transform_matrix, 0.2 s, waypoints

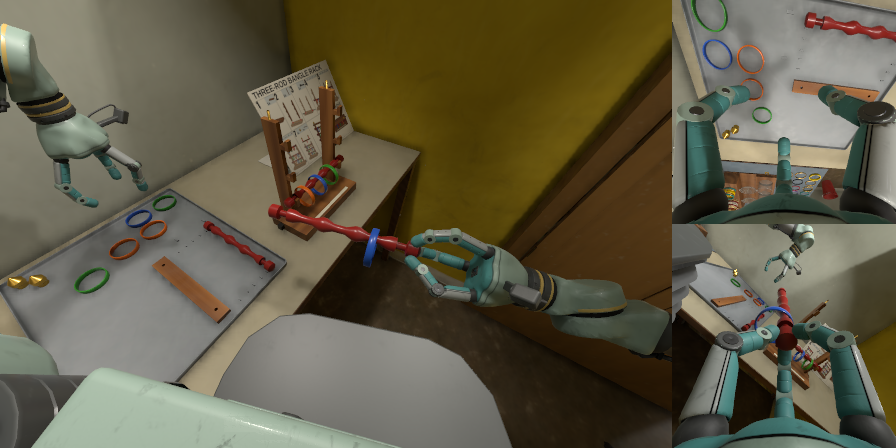R 345 -61 236, 14 99 5, 95 -15 26, 19, tips 0 -14 146, 16 10 146, -16 10 145. L 399 561 222, 0 0 -100, 28 -96 0, 86, tips 0 51 147, 44 -25 146, -44 -25 146. Base. Head 12 48. Camera 102 17 553, 65 14 -75, 21 -98 0
right matrix: -0.263 0.954 0.144 0.345 -0.014 -0.154 0.988 -0.061 0.965 0.258 0.054 0.236; gripper: 0.019; thumb: 0.000 -0.014 0.146; index: 0.016 0.010 0.146; middle: -0.016 0.010 0.145
left matrix: 0.961 0.276 -0.002 0.399 0.276 -0.961 0.003 0.561 -0.001 -0.004 -1.000 0.222; gripper: 0.086; thumb: 0.000 0.051 0.147; index: 0.044 -0.025 0.146; middle: -0.044 -0.025 0.146
base: 0.000 0.000 0.000
head: 0.210 0.838

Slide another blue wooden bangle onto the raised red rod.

right matrix: -0.266 0.953 0.144 0.344 -0.015 -0.154 0.988 -0.062 0.964 0.261 0.055 0.236; gripper: 0.004; thumb: 0.000 0.005 0.136; index: -0.017 -0.005 0.121; middle: 0.015 -0.004 0.124
left matrix: 0.961 0.276 -0.002 0.398 0.276 -0.961 0.003 0.560 -0.001 -0.004 -1.000 0.222
base: 0.001 -0.003 0.011
head: 0.207 0.838
